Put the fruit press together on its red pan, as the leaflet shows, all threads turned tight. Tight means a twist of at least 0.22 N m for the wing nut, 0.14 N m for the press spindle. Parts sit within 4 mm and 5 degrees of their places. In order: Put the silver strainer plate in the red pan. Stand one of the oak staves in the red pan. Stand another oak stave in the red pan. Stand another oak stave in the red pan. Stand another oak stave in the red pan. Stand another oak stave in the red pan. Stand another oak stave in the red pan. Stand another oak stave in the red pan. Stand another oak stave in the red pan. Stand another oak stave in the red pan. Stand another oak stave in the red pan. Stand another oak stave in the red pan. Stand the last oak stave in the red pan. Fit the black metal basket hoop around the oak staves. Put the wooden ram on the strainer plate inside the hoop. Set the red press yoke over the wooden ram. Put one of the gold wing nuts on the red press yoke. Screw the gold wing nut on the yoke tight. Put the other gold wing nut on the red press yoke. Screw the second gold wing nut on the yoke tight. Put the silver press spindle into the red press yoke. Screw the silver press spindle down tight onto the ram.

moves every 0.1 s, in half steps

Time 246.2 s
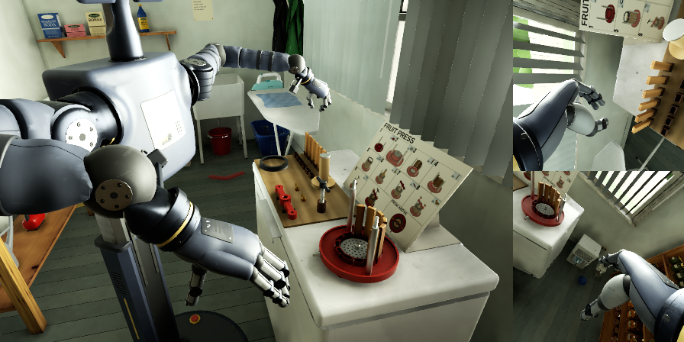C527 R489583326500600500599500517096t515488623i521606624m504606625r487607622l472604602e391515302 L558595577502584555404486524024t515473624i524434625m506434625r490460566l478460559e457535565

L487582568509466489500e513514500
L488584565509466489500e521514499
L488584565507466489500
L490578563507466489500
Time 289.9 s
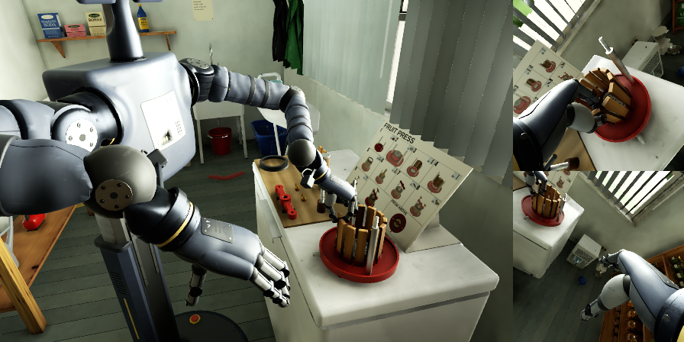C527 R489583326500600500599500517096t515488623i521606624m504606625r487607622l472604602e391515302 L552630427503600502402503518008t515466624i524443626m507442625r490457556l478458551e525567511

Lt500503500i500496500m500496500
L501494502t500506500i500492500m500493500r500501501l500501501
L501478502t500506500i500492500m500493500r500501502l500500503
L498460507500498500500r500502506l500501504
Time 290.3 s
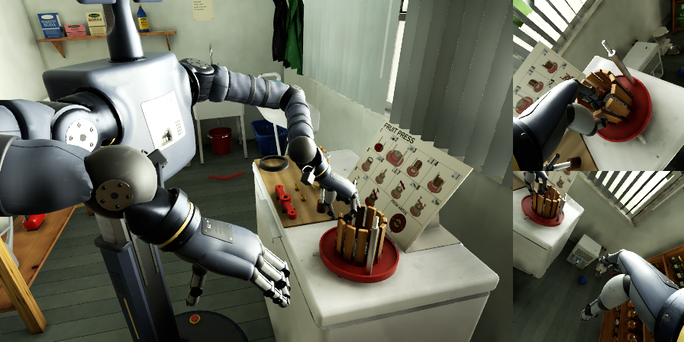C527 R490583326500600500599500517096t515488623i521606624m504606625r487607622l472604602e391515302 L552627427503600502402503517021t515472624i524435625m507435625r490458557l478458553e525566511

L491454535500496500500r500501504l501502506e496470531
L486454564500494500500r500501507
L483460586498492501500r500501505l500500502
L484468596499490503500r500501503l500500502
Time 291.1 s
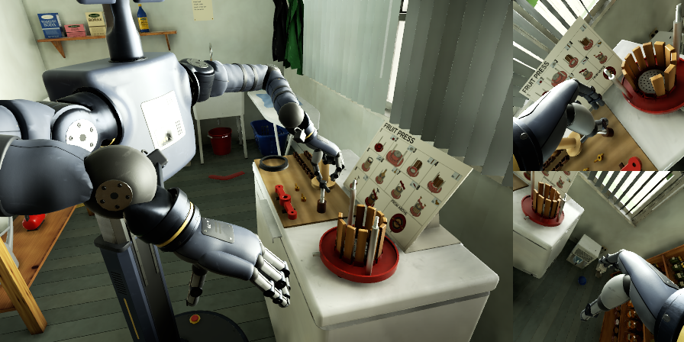C527 R490583326500600500599500517096t515488623i521606624m504606625r487607622l472604602e391515302 L548615462502600501400502506024t515473624i524434625m507434625r490460566l478460559e507554542

L510502604501494502500
L514504603501494502500
L516504602500492500500
L515504600500492500500
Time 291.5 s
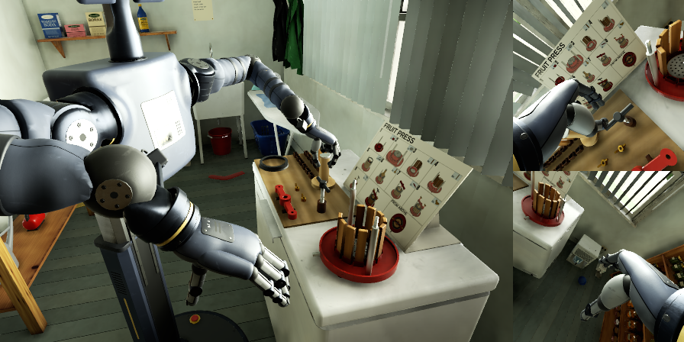C527 R490582326500600500599500517096t515488623i521606624m504606625r487607622l472604602e391515302 L551615488502600501400502500024t515473624i524434625m507434625r490460566l478460559e490546555

L515504600498494501500
L516502602500492500500
L516500602500492500500
L518498602500492500500e449482517
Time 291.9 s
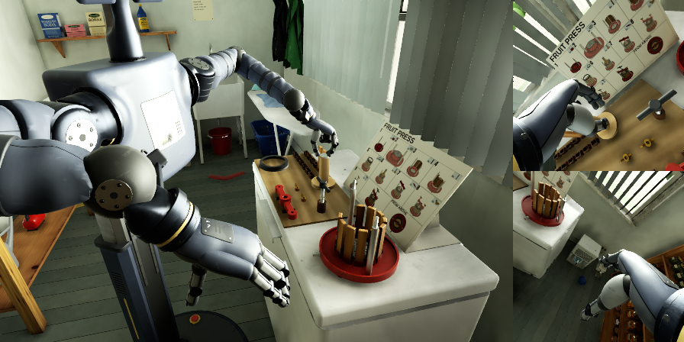C527 R489583326500600500599500517096t515488623i521606624m504606625r487607622l472604602e391515302 L554616508501600501400501495024t515473624i524434625m507434625r490460566l478460559e476539561

L518496602500492500500e453488512
L518494602500492500500e459486510
L516496602501492502500e467486507
L515500600500492500500
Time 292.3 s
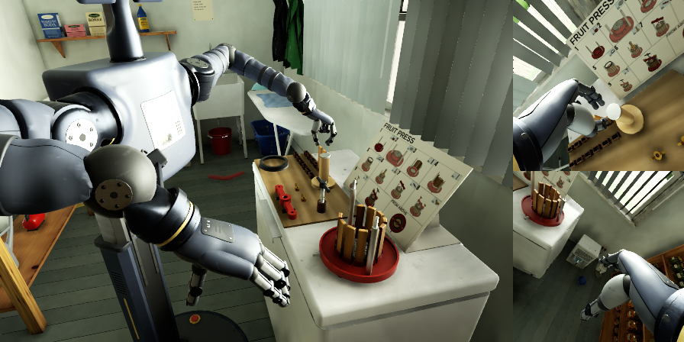C527 R489582326500600500599500517096t515488623i521606624m504606625r487607622l472604602e391515302 L558615533500600500401500488024t515473624i524434625m507434625r490460566l478460559e467536563

L515510600500492500500
L515522599500490500500
L511536587500490500500
L508546573500492500500
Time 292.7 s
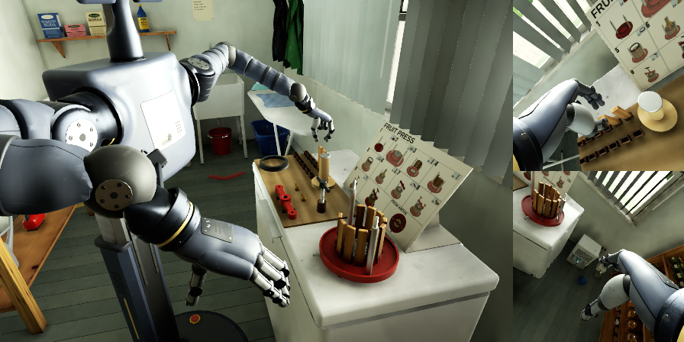C527 R489583326500600500599500517096t515488623i521606624m504606625r487607622l472604602e391515302 L561621554500600500402500482024t515473624i524434625m507434625r490460566l478460559e466535563

L505544547500494500500
L501534523
L501518508
hold
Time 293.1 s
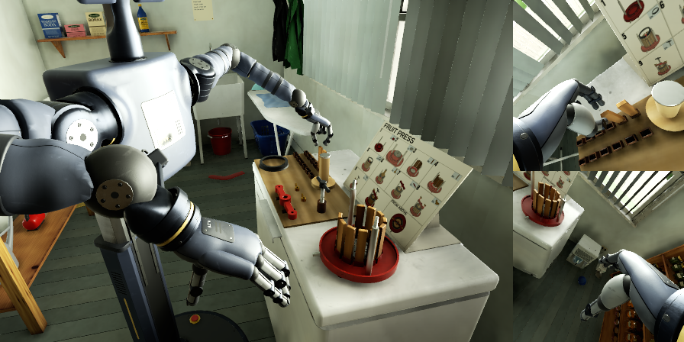C527 R490583326500600500599500517096t515488623i521606624m504606625r487607622l472604602e391515302 L562627559500600500402500480024t515473624i524434625m507434625r490460566l478460559e470536563

hold
hold
hold
L500518500501500502500t500495500i500505500m499504500
L500534500
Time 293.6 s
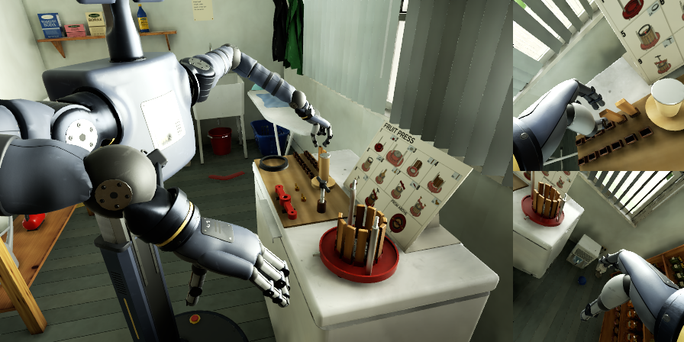C527 R489582326500600500599500517096t515488623i521606624m504606625r487607622l472604602e391515302 L561629559500600500402500480022t515472624i524435626m507434625r490460566l478460559e471537563

L500536500i500506500m500504500
L500530500t500496500i500506500m500504500
L499516498t500496500i500506500m500504500
Lt500496500i500506500m500504500
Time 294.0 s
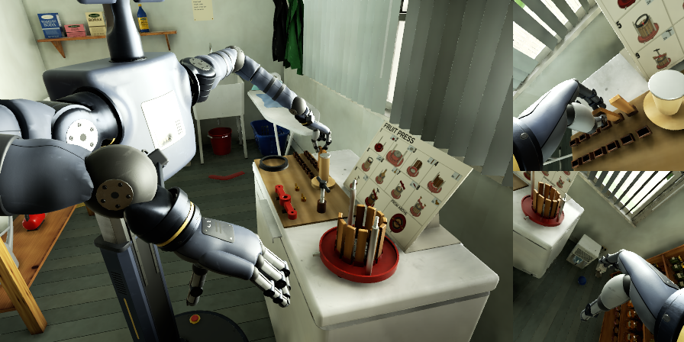C527 R490583326500600500599500517096t515488623i521606624m504606625r487607622l472604602e391515302 L562635559499600500402500480009t515466624i524443626m506441625r490460566l478460559e474539562

Lt500496500i500506500m500505500
Lt500501500i500501499
Lm500505500
Lt501493498i499505498m500501499
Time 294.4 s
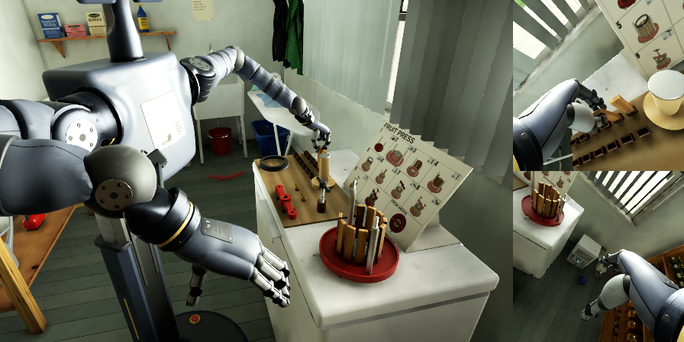C527 R490583326500600500599500517096t515488623i521606624m504606625r487607622l472604602e391515302 L561635559500600500402500480008t515468625i524445625m506445626r490460566l478460559e474539562

Lt501486496i499508498m500502498r500500498l501500498
Lt502480494i498510497m500504497r500500497
L500496500i497510497m499506497l501499497
L498478501i497511496r500500497
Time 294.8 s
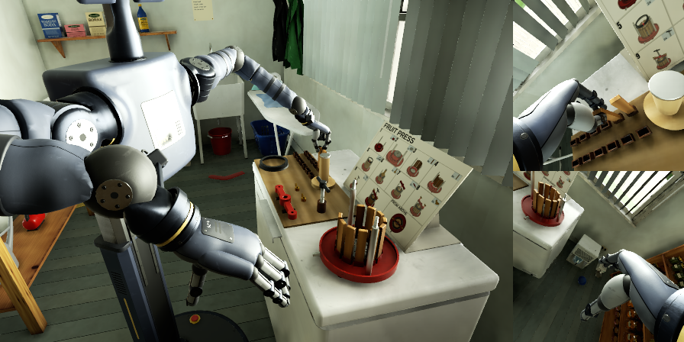C527 R490583326500600500599500517096t515488623i521606624m504606625r487607622l472604602e391515302 L561634559499600500402499480005t515465625i524445626m506444625r490460563l479460557e474539562

L495454498500502500500r500500497l500500498
L480434484500506500500t502483494r500500497l500500498e453480510
L464422468500512500500r500500497l500500498
L454422452500518500500
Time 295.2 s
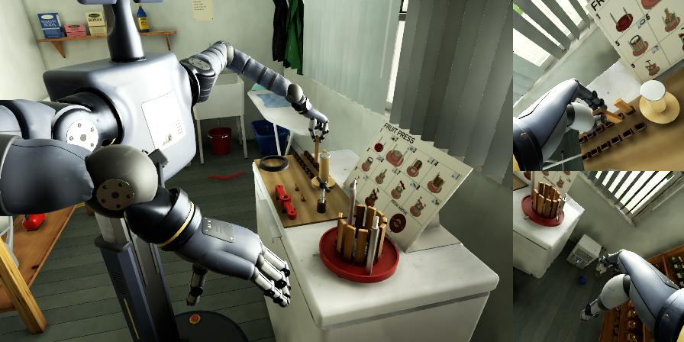C527 R490583326500600500599500517096t515488623i521606624m504606625r487607622l472604602e391516302 L557621555500600500401500484005t514465625i525446626m506444625r490460560l479460554e464534564

L453428438500520500500r500499497l500499498
L466442419498522501500
L480456405498522501500
L492470397498522501500t503483494r500499498l500499498
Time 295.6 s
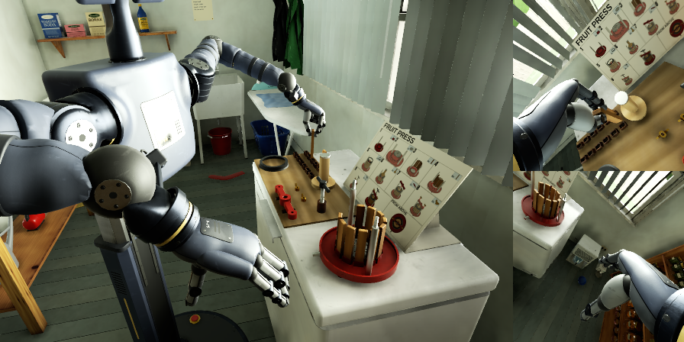C527 R489582326500600500599500517096t515488623i521606624m504606625r487607622l472604602e391515302 L550607535500600500400500502005t514465625i525446626m506443625r490459557l478459552e455529564

L500476394500520500500e522518501
L504480393500520500500
L508482392498520501500i497511496r499498499
L508486392498520501500
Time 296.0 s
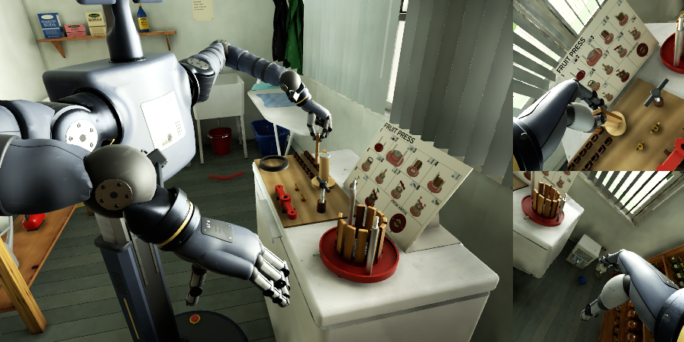C527 R489582326500600500599500517096t515488623i521606624m504606625r487607622l472604602e391516302 L551603511500600500402500518005t514465625i525446626m506444625r490457556l478458551e463533564

L507488390500520500500
L508490392500518500500
L508492392498518501500
L508496392497520499500
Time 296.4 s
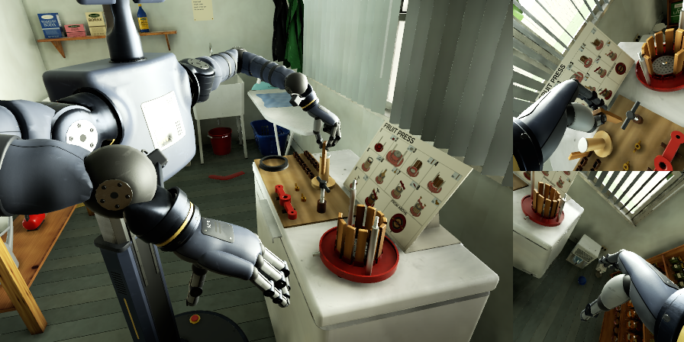C527 R490583326500600500599500517096t515488623i521606624m504606625r487607622l472604602e391516302 L552601487500600500405500532005t514465625i525446626m506444625r490457556l478458551e479540560

L505498391499520498500
L505500391500520500500
L506502392500520500500e584532448
L506510394499520498500e579530441
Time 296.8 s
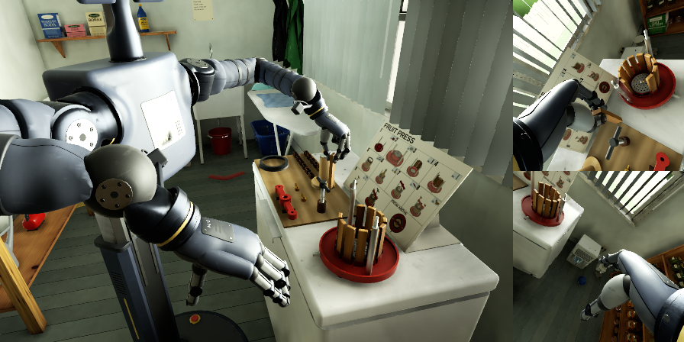C527 R490582326500600500599500517096t515488623i521606624m504606625r487607622l472604602e391515302 L554601466500600500411500545005t514465625i525446626m506444625r490457556l478458551e498548551

L506520394499520498500e577530434
L504534399500520500500t504483494i496512495
L504546406500520500500
L503564421497520499500
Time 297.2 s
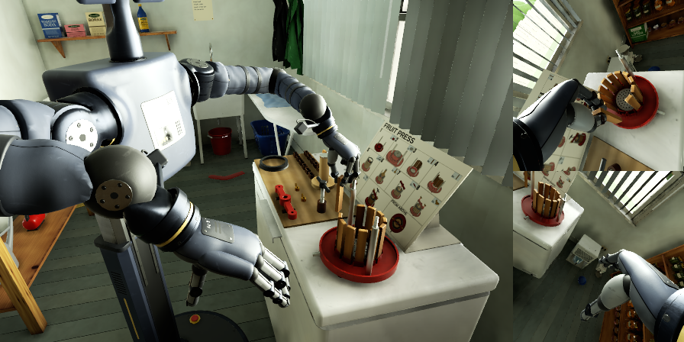C527 R490583326500600500599500517096t515488623i521606624m504606625r487607622l472604602e391515302 L555610441501600500420501560005t514465625i523446626m506444625r490457556l478458551e513556536

L503572440497518499500
L501562466500510500500
L499544485499504498500
L499524498
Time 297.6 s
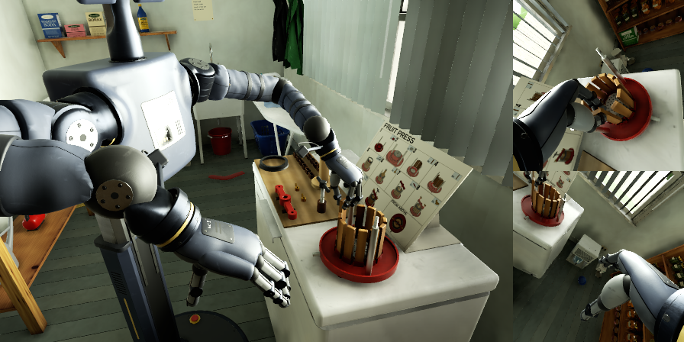C527 R490583326500600500599500517096t515488623i521606624m504606625r487607622l472604602e391515302 L555622434501600499424501565005t514465625i523446626m506444625r490457556l478458551e517563528

hold
hold
hold
hold
L499504498499498503500
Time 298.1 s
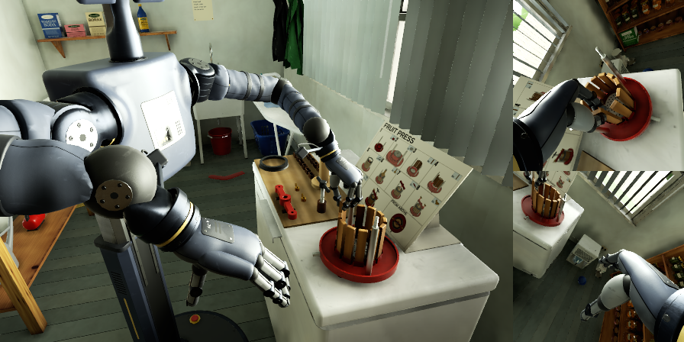C527 R490583326500600500599500517096t515488623i521606624m504606625r487607622l472604602e391515302 L555622434501600499424501565005t514465625i523446626m506444625r490457556l478458551e517564529

L499508498497496503500
L499510498495494504500
L499510498
L499510498
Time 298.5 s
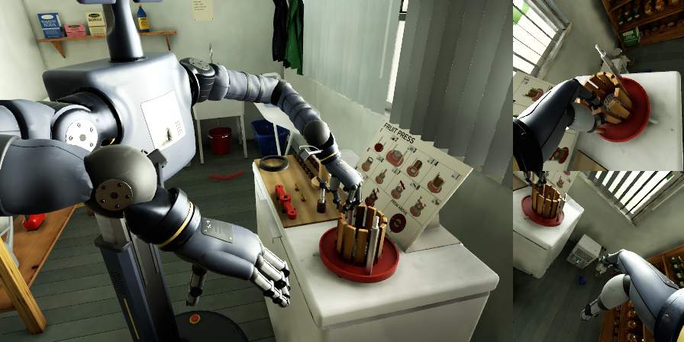C527 R490583326500600500599500517096t515488623i521606624m504606625r487607622l472604602e391515302 L555625434499600497422501562005t514465625i523446626m506444625r490457556l478458551e516565528

L500512500m500505498
L500512500
L500510500
L500510500
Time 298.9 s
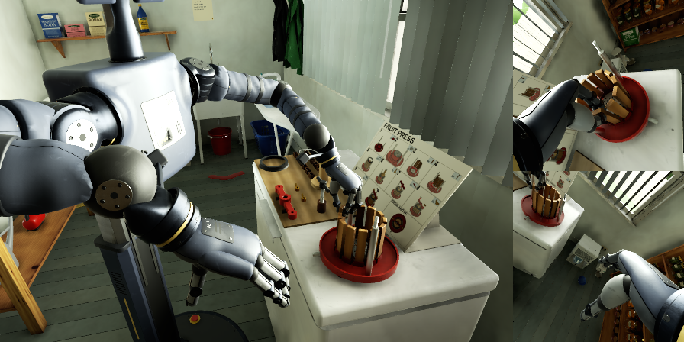C527 R490583326500600500599500517096t515488623i521606624m504606625r487607622l472604602e391515302 L555627434499600497422501563005t514465625i523446626m506443625r490457556l478458551e516566528

L500512500
L498512501
L498510501
L501506502
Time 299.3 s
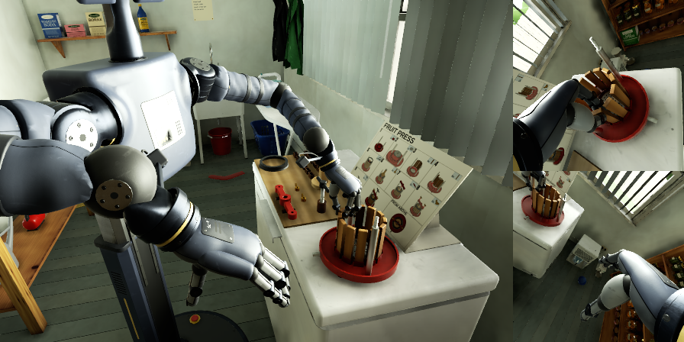C527 R490583326500600500599500517096t515488623i521606624m504606625r487607622l472604602e391515302 L555630433499600497422501563005t514465624i523446626m506443625r490457556l478458551e516567528

hold
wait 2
L500502500t503491498i499507498m500503499
L500504500t500499500i500501500m500501500
L500502500t500501500i500499500m500499500
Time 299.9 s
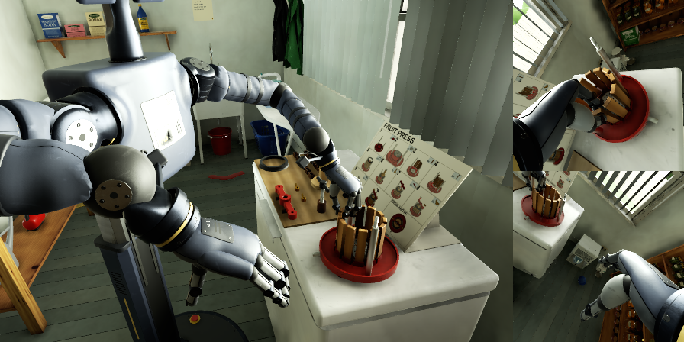C527 R489583326500600500599500517096t515488623i521606624m504606625r487607622l472604602e391515302 L555630434499600497422501562007t514466625i524446627m506443625r490457556l478458551e516567528

Lt500502500i500497500m500497500
L500498500t500503500i500496500m500496500
L500494500t500506499i500489500m500493500r500501502l500501501e504488501
L500476500t501506499i500489499m500493500r500502504l500501502e505482502
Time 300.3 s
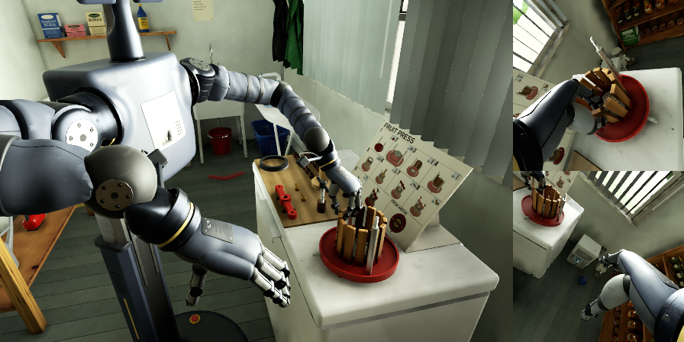C527 R490583326500600500599500517096t515488623i521606624m504606625r487607622l472604602e391515302 L555629434499600497422501562018t514471624i524438626m506437625r490458557l478458551e516566528

L496456501500498500500t501504500i500493499r501503505l501502506
L485434505500492500500t501501500r500501506l501501503
L476420517500486500500l501501505
L476430548502480499500r500500502l500501504
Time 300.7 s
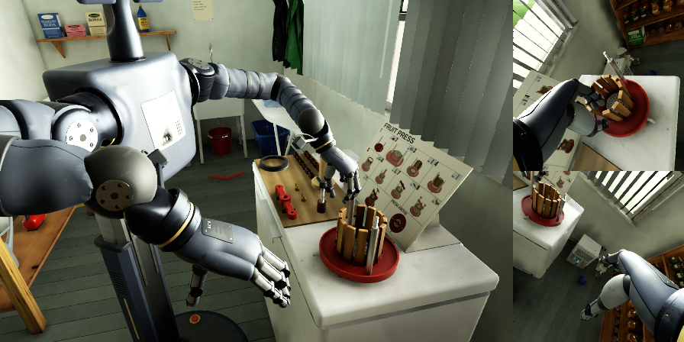C527 R490583326500600500599500517096t515488623i521606624m504606625r487607622l472604602e391515302 L552616435499600496418501558024t515473624i524434625m506434625r490459563l478460556e516561531

L487452579502476499500r500500502l501501503
L496474599501476502500r500500502l500500502
L502490605501478502500r500500502l500500501
L508498605501480502500r500500502
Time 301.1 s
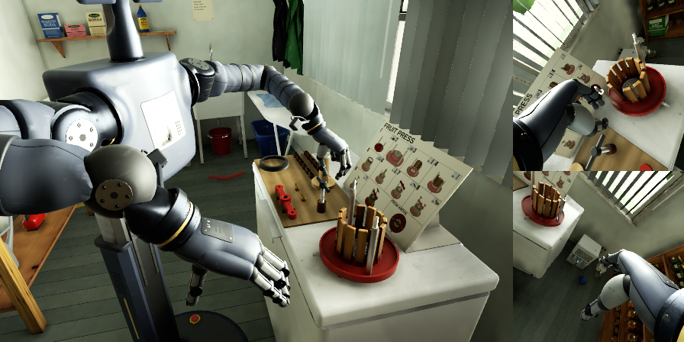C527 R490582326500600500599500517096t515488623i521606624m504606625r487607622l472604602e391515302 L551609458500600497409501540024t515473624i524434625m506434625r490459565l478461559e504554545

L510502604503480501500
L510504602502480499500
L510504602500480500500
L510506604501480502500
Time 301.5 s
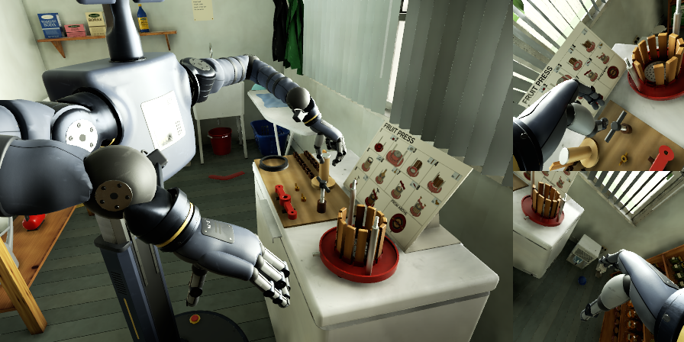C527 R490583326500600500599500517096t515488623i521606624m504606625r487607622l472604602e391515302 L553610479500600498404501528024t515473624i524434625m506434625r490459566l478461560e489546556

L512508604502480499500
L514510603502480499500
L514510603503480501500
L514512603501482502500e456480515
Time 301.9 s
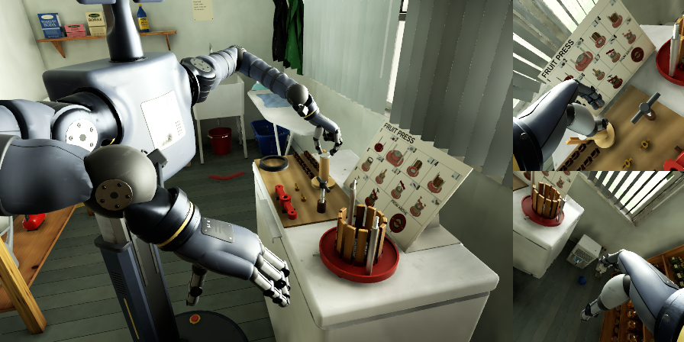C527 R490583326500600500599500517096t515488623i521606624m504606625r487607622l472604602e391515302 L556612505500600499401500511024t515473624i524434625m506434625r490459566l478461560e477538561

L516514602500482500500
L518514602502480499500
L515518600502480499500
L517522600502480499500
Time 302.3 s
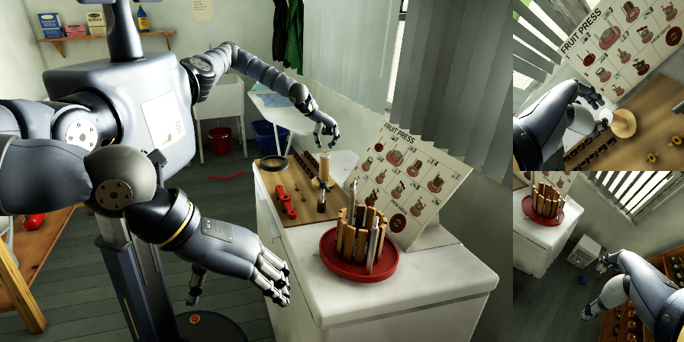C527 R489582326500600500599500517096t515488623i521606624m504606625r487607622l472604602e391515302 L559615525500600499400500498024t515473624i524434625m506434625r490459566l478461560e470535563

L518526597502480499500
L518534589502480499500
L516542577500480500500
L513542551500486500500
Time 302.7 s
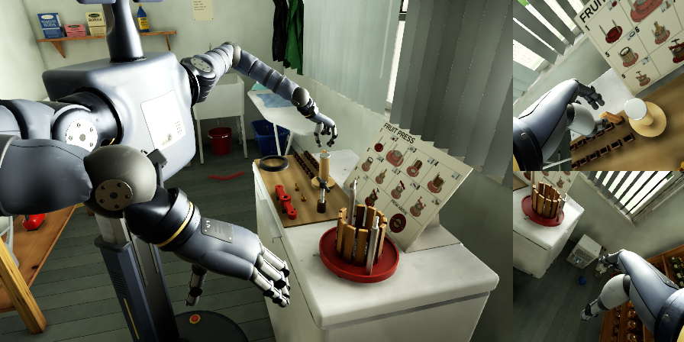C527 R489583326500600500599500517096t515488623i521606624m504606625r487607622l472604602e391515302 L563624546500600499402500481024t515473624i524434625m506434625r490459566l478461560e471535562

L506534523502494499500
L502520506
L501504502
hold
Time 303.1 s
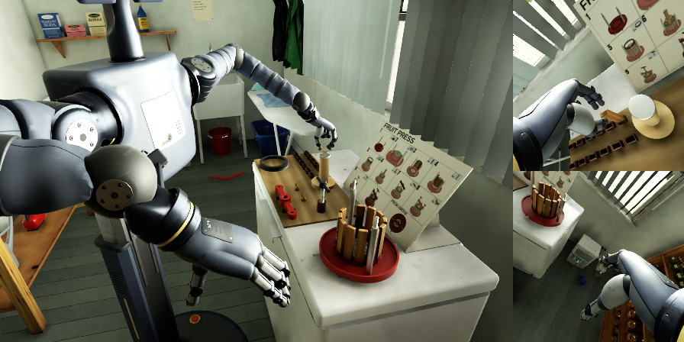C527 R490583326500600500599500517096t515488623i521606624m504606625r487607622l472604602e391515302 L564627548500600500402500480024t515473624i524434625m506434625r490459566l478461560e474537562

hold
L499516498t500496500i500505500m500504500
L502532499t500495500m500505500
L502534499i500506500m500505500
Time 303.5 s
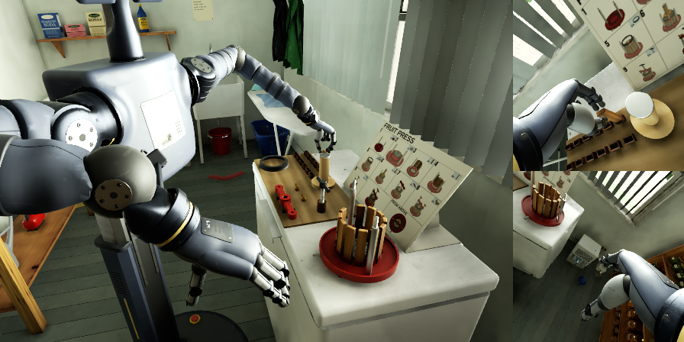C527 R489583326500600500599500517096t515488623i521606624m504606625r487607622l472604602e391515302 L564632548500600500402500480016t515469624i524438626m506438625r490459566l478461560e475538561

L500528500t500496500i500506500m500505500
L499516498t500496500i500506500m500505500
L500504500t500496500i500506500m500505500
Lt500496500i500506500m500505500
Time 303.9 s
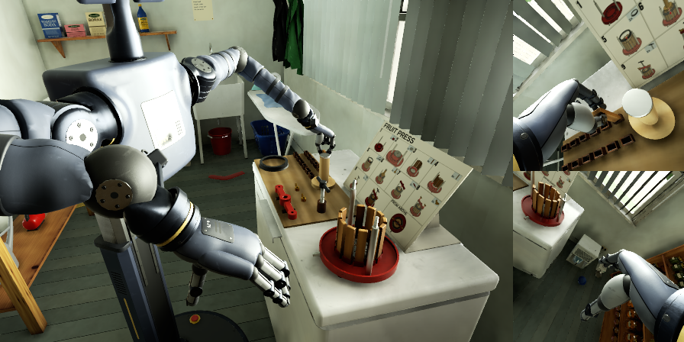C527 R490583326500600500599500517096t515488623i521606624m504606625r487607622l472604602e391515302 L564635548500600500402500480008t515466625i524444626m506443626r490459566l478461560e477539561

Lt500501500i500501500m500503500
Lt501493498i499504498m500502498r500500499
Lt501487495i498506497m500504497r500500497l501500497
Lt502482494i498508497m500506497
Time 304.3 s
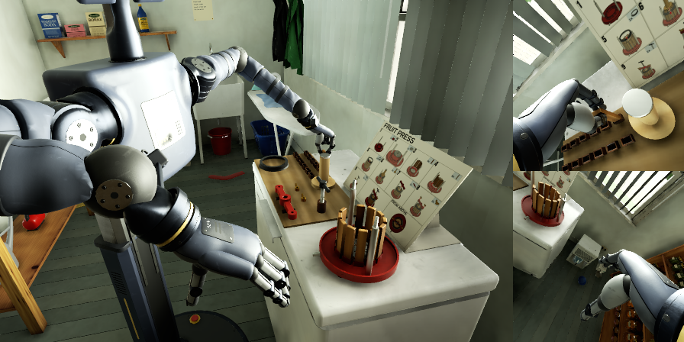C527 R490583326500600500599500517096t515488623i521606624m504606625r487607622l472604602e391515302 L564635548500600500402500480006t515465624i524445626m506444625r490459564l479461558e477539561

Lm500506497r500500497
Lm499507497r500500497l501499498
Ll501499498
Lr500500497l500500498
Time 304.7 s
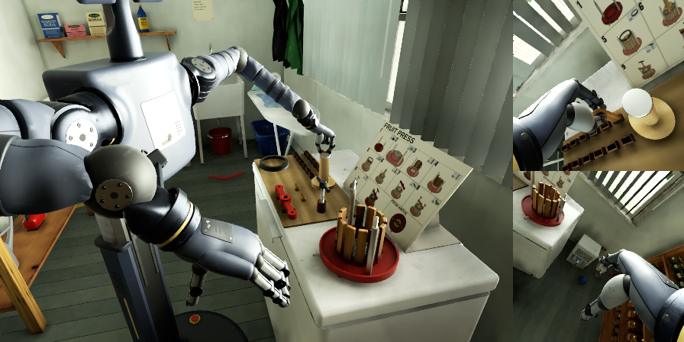C527 R490583326500600500599500517096t515488623i521606624m504606625r487607622l472604602e391515302 L564635548500600500402500480005t515465624i524445626m506444625r490460561l479460555e477539561

L500496500r500500497l500500498
L500478500
L501456496500502500500r500499497l500499498
L509438476500508500500
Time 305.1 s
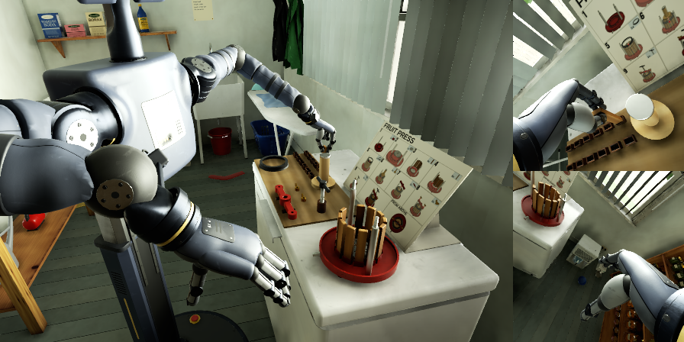C527 R490583326500600500599500517096t515488623i521606624m504606625r487607622l472604602e391515302 L564628547500600500402500481005t515464624i524445626m506444625r490459558l479459553e475538562

L520430453500516500500
L529430435501524502500r499499499l500499498
L532432426501528502500
L527436419498528501500
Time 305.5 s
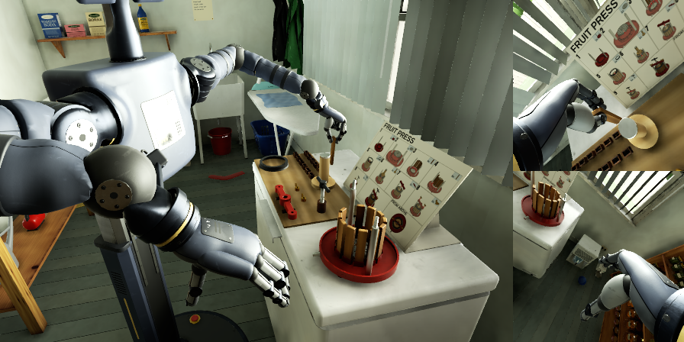C527 R490583326500600500599500517096t515488623i521606624m504606625r487607622l472604602e391515302 L570613532500600500400500499005t515464624i524445626m506444625r490458557l478458551e475537561

L516440416500530500500t501485495i498509496r500499499
L506442411499532498500
L496446408497532499500
L487452405498532501500
